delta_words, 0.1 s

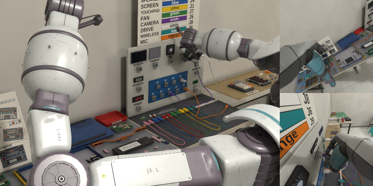R 273 638 2050, -29 81 51, 86 -2 51, 0, tips 23 43 133, 27 71 136, 9 56 78. L -240 404 1096, 0 100 0, 63 0 -78, 119, tips 21 14 152, 30 -130 154, 6 -130 154. Base. Camera 887, 1 38 93, 100 -1 0

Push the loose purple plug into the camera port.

R left 2 down 1 away 2 tipaway 0 open 1t504513495i502487493m500500500 L left 1 down 1 away 1 B500500500
